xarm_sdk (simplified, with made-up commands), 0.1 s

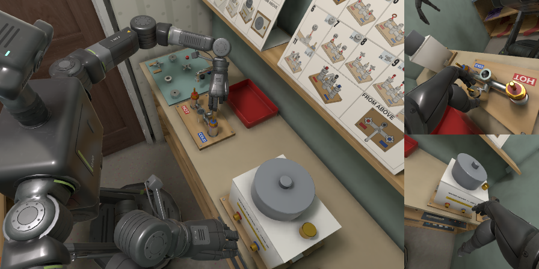R 363 -293 236, 0 0 -100, 100 0 0, 96, tips 15 -12 123, 21 106 124, 4 106 125, -13 107 122, -28 104 102. L 495 250 94, 0 0 -100, 30 95 0, 36, tips 15 -22 125, 24 -72 125, 6 -72 125, -10 -41 60, -22 -40 55. Base. Camera 347 -406 834, 8 56 -82, 99 -17 -2
right.set_servo_cartesian([363.0, -293.4, 236.5, -179.7, -0.2, 90.0])
right.set_gripper_position(850)
right.move_thumb(14.9, -12.1, 123.1)
right.move_index(21.1, 105.7, 124.2)
right.move_middle(4.0, 106.3, 125.3)
right.move_ring(-12.5, 106.7, 121.6)
right.move_little(-28.2, 104.4, 102.2)
left.set_servo_cartesian([494.8, 249.6, 94.0, -179.8, -0.1, 162.6])
left.set_gripper_position(314)
left.move_thumb(15.3, -21.7, 124.7)
left.move_index(23.8, -72.1, 125.4)
left.move_middle(6.4, -72.4, 125.2)
left.move_ring(-9.9, -40.9, 60.3)
left.move_little(-21.9, -40.0, 54.8)
base.move(0.0, 0.0, 0.0)

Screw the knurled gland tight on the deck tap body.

right.set_servo_cartesian([363.1, -293.5, 236.4, -179.7, -0.2, 90.0])
right.move_thumb(14.9, -12.0, 123.1)
left.set_servo_cartesian([494.6, 249.4, 93.4, -179.8, -0.2, 181.1])
left.set_gripper_position(313)
left.move_thumb(15.4, -20.9, 124.8)
left.move_index(23.7, -72.7, 125.4)
left.move_middle(6.4, -71.8, 125.2)
left.move_ring(-9.9, -41.5, 63.7)
left.move_little(-20.8, -38.8, 58.8)
